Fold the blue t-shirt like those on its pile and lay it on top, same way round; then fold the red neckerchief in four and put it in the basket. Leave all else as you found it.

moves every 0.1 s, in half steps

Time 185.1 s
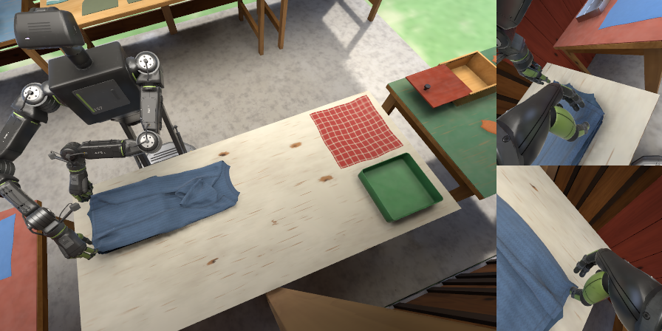C564 R330755284500600500564500424028t515525624i524569626m506568625r490540564l479539559e252701347 L310753343500600500515500599030t515476624i524431625m507431626r490460566l479461560e388718384

R530450514 L560456507e562442477
R540454519500502500500 L573462509500496500500e573454488
R546456524e522480486 L580466511e580452495
R549460524500502500500e527480485 L581472513500498500500e579460504
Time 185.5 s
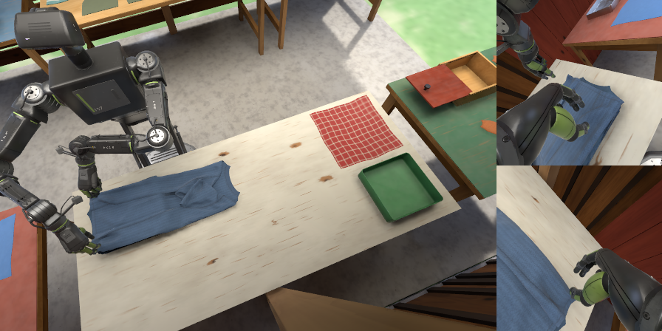C564 R339745288500600500563500423029t515525624i524569626m506569625r490540565l479539560e255697345 L326745345500600500513500599030t515476624i524431625m507431626r490460566l479461560e403706381

R549466524 L580476514500496500500e576476512
R549474524501502502500 L575482518e568492519
R548476522500504500500 L571486519503498500500e566494523
R548478522 L569488520502498499500e563494525
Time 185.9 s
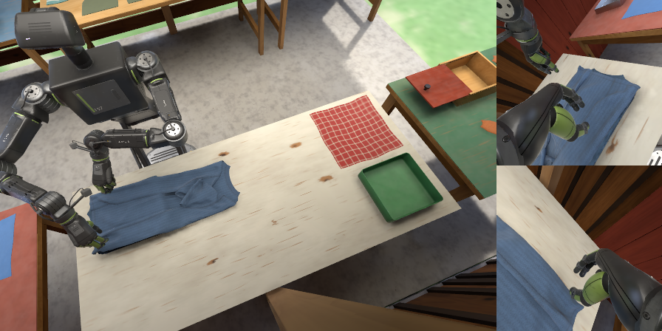C564 R349739293500600500561500421029t515525624i524569626m506569625r490540565l479539560e262695342 L342741348500600500511500599030t515476624i524431625m507431626r490460566l479461560e419703385

R548482522500502500500 L568488521e563492528
R549484524 L569490523500498500500e565492534
R550484526500502500500 L569492523e563506541
R553484526500504500500 L569492523e559508545
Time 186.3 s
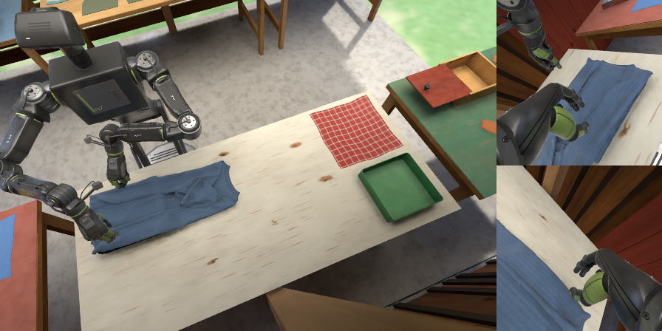C564 R360735298500600500560500420029t515525624i524569626m506569625r490540565l479539560e270693339 L357739353500600500510500600030t515476624i524431625m507431626r490460566l479461560e433702392

R552488524 L570494524502498499500
R553490526500502500500 L573494525
R554492527500502500500 L570496524
R550494526 L565498524500498500500
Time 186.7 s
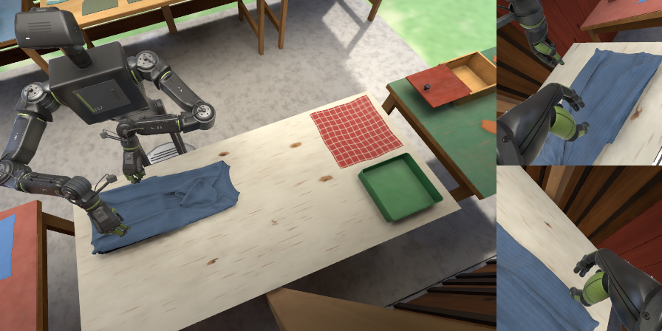C564 R372733303500600500559500419029t515525624i524569626m506569625r490540565l479539560e281692338 L373738358500600500509500600030t515476624i524431625m507431626r490460566l479461560e447702404

R542496522500502500500 L555498522
R533500517 L543500516
R524500513 L529500512
R512500508 L515500508
